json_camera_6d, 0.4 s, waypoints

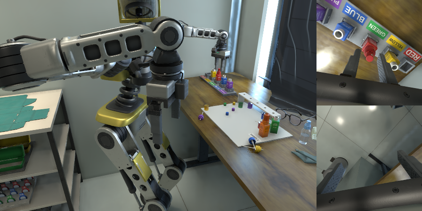R 22 46 546, 3 90 44, 38 -42 82, 110. L 393 -239 1491, 3 90 44, -56 -34 75, 35. Base. Camera 569, -3 -90 -44
{"right": {"position": [0.022, 0.046, 0.546], "rotation": [-0.923, -0.139, 0.358, 0.383, -0.417, 0.824], "gripper": 0.110}, "left": {"position": [0.393, -0.239, 1.491], "rotation": [-0.826, 0.272, -0.494, -0.563, -0.344, 0.752], "gripper": 0.035}, "base": [0.000, 0.000, 0.000]}

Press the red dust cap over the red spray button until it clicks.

{"right": {"position": [0.021, 0.046, 0.546], "rotation": [-0.923, -0.139, 0.358, 0.383, -0.417, 0.824], "gripper": 0.110}, "left": {"position": [0.399, -0.229, 1.422], "rotation": [-0.826, 0.273, -0.494, -0.563, -0.344, 0.752], "gripper": 0.035}, "base": [0.000, 0.000, 0.000]}
